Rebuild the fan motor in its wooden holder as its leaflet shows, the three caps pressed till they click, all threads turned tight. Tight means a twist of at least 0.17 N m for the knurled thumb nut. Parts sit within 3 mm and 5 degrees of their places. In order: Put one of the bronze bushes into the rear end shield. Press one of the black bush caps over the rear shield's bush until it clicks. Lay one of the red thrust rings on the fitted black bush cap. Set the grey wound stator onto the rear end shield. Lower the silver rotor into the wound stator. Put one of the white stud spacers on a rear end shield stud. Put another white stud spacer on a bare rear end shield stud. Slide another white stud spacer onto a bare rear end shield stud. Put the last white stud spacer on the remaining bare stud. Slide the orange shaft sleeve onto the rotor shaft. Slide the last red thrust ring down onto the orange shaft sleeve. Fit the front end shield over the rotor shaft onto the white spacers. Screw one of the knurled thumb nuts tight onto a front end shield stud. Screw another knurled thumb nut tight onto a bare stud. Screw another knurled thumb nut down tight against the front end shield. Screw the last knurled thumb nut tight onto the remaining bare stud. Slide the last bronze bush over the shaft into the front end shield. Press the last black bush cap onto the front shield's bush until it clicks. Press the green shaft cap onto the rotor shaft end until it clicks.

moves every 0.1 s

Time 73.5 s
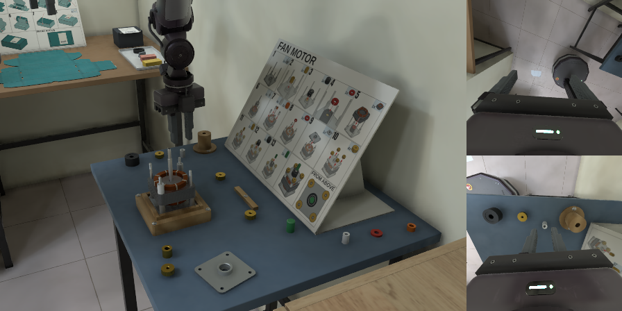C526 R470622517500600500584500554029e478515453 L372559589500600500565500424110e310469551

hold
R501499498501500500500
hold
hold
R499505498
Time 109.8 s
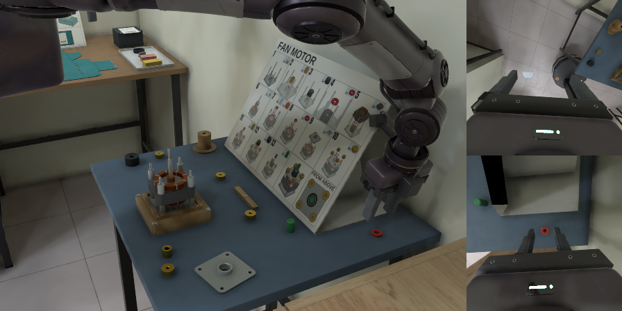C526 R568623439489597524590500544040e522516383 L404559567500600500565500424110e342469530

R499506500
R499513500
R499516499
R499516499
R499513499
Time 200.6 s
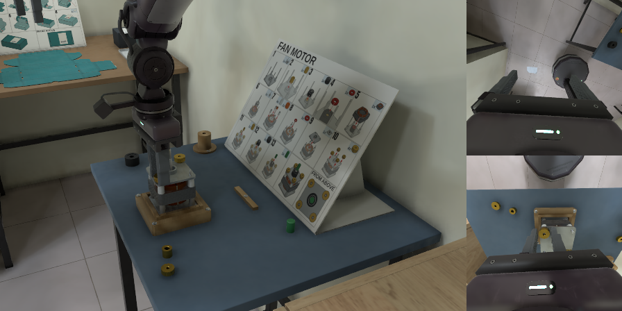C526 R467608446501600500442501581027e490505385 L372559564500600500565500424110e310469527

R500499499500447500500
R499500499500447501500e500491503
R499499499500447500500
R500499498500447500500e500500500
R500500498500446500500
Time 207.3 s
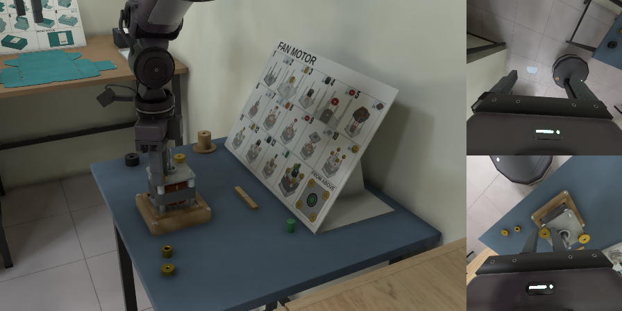C526 R467608446500600500500500600027e490505384 L372559564500600500565500424110e310469527

R499499499500446500500
R500500498500446500500e499492506
R500500499500447500500
R500499499501447500500
R499499499500447500500e501501499
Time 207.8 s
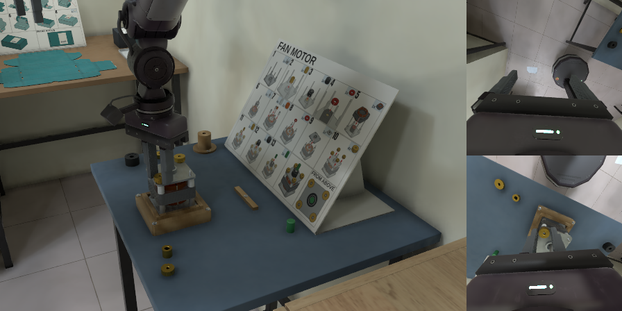C526 R467608446500600500414500552027e490501386 L372559564500600500565500424110e310469527

R499500498500447500500
R500500499500446500500
R500500499500446500500e500499501
R500499499500447500500
R500499498500447500500
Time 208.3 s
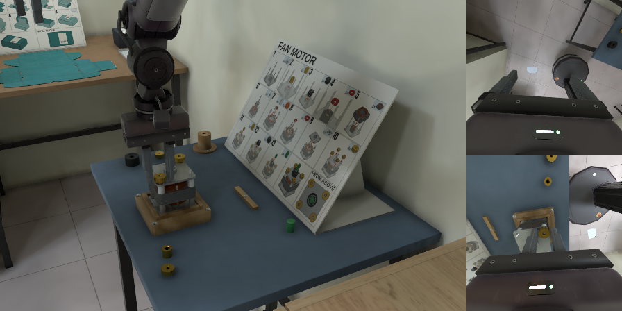C526 R467608446500600500411500454027e490501386 L372559564500600500565500424110e310469527

R500499499500446500500e500502501
R499500499500446500500
R500500498500451500500
R500500498500470500500
R500499499500489500500
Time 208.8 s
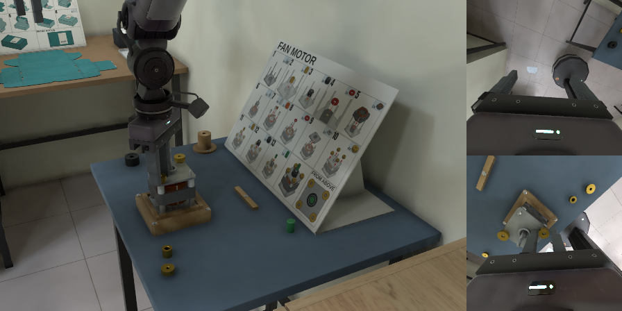C526 R467609445500600500470500405027e490500387 L372559564500600500565500424110e310469527

hold
R500500499500500500473
R499500499
hold
hold
hold
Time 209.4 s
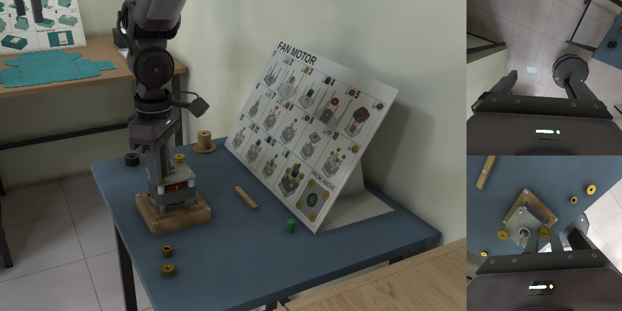C526 R467608446500600500470500405021e490500387 L372559564500600500565500424110e310469527

hold
R500500498500504500500
R500500498500522500500
R500500498500541500500
R500500498500550500500
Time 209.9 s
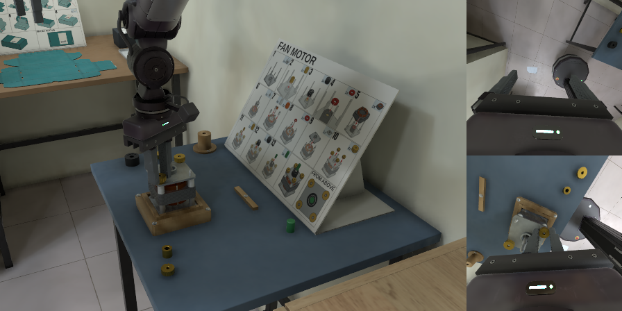C526 R467608446500600500434500425021e490502386 L372559564500600500565500424110e310469527

R500500498500551500500
R500500498500551500500
R500500498501552500500e500506498
R500500498501552500500
R500500498500551500500
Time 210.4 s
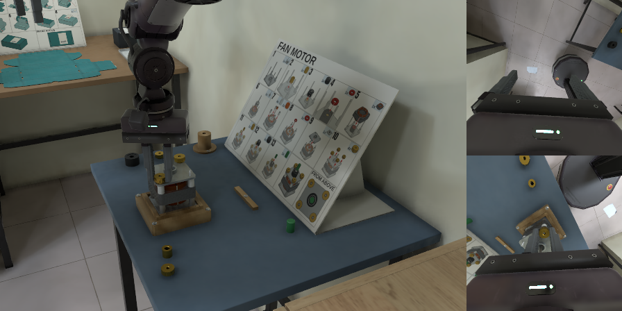C526 R467609446500600500401500514021e490506384 L372559564500600500565500424110e310469527

R499500498500551500500
R499500498500551500500
R499500498500551500500e501506499
R499500498500552500500
R499500498500552500500
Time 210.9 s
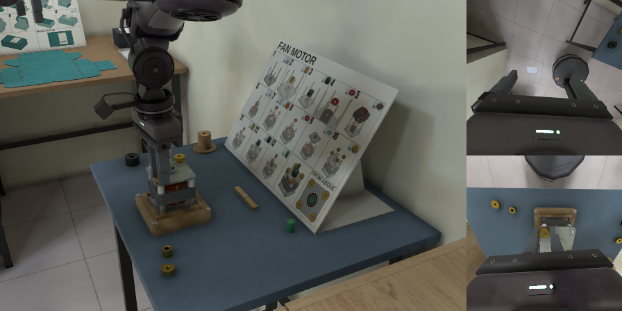C526 R467609446500600500457500590021e490510382 L372559564500600500565500424110e310469527

R499500498500551500500e500505500
R499500498500551500500
R499500498500552500500
R499500499500552500500
R499500499501551500500e500504499
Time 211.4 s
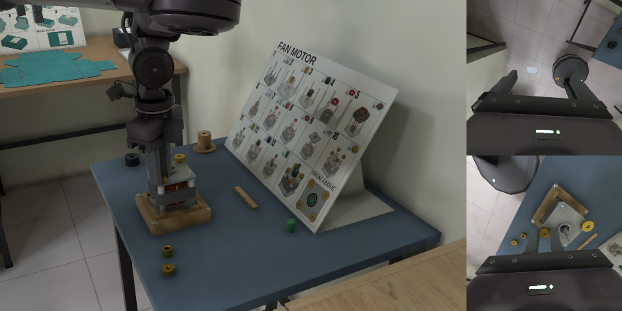C526 R467609445500600500551500586021e490514381 L372559564500600500565500424110e310469527

R499500499501551500500
R499500499500551500500e501496503
R499500499500552500500
R499500499500552500500
R500500498501552500500e499505499
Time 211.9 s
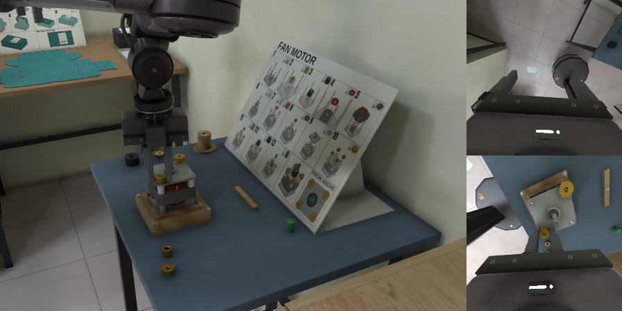C526 R467609446501600500600499506021e490515381 L372559564500600500565500424110e310469527

R500500498501548500500e500494503
R500500499500530500500
R500499499500511500500
R500499499
hold
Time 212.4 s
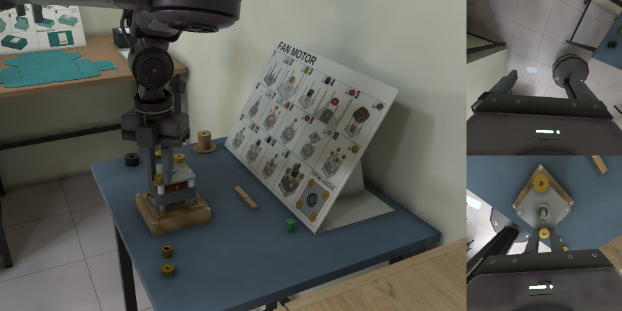C526 R467609445500600500595499469021e490513381 L372559564500600500565500424110e310469527

R500499499500503500500
R500499499501515500500
R500499499501525500500
R500499499500518500500e500499503
R500500499500507500500
